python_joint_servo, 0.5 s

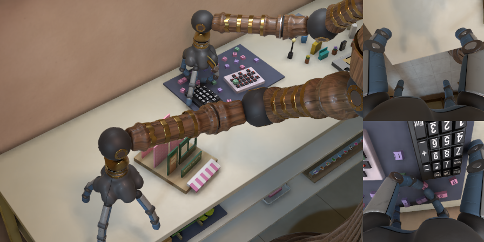R joints 54 37 -72 70 35 -84 5, 684 -392 17, 0 0 -100, 100 10 0, 9, tips 0 -14 163, 131 0 169, 0 15 163, -131 0 169. L joints -43 45 87 98 -45 -98 39, 630 358 157, 0 0 -100, 0 -100 0, 195, tips 0 110 179, 110 0 179, 0 -110 179, -110 0 179. Torso joints 532. Base. Camera 151 1156 1469, 25 -65 -72, -92 -39 3
right.servo_j([0.942, 0.640, -1.265, 1.227, 0.607, -1.468, 0.088])
right.gripper.move(0.009)
right.move_thumb(0.000, -0.014, 0.163)
right.move_index(0.131, 0.000, 0.169)
right.move_middle(0.000, 0.015, 0.163)
right.move_ring(-0.131, 0.000, 0.169)
left.servo_j([-0.742, 0.785, 1.516, 1.709, -0.792, -1.704, 0.682])
left.gripper.move(0.195)
left.move_thumb(0.000, 0.110, 0.179)
left.move_index(0.110, 0.000, 0.179)
left.move_middle(0.000, -0.110, 0.179)
left.move_ring(-0.110, 0.000, 0.179)
torso.move(0.532)
base.move(0.000, 0.000, 0.000)

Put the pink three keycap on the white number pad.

right.servo_j([0.978, 0.662, -1.277, 1.328, 0.626, -1.551, 0.119])
right.gripper.move(0.000)
right.move_thumb(0.000, -0.011, 0.161)
right.move_index(0.122, 0.000, 0.175)
right.move_middle(0.000, 0.008, 0.159)
right.move_ring(-0.121, 0.000, 0.175)
left.servo_j([-0.741, 0.786, 1.515, 1.710, -0.793, -1.706, 0.681])
torso.move(0.531)
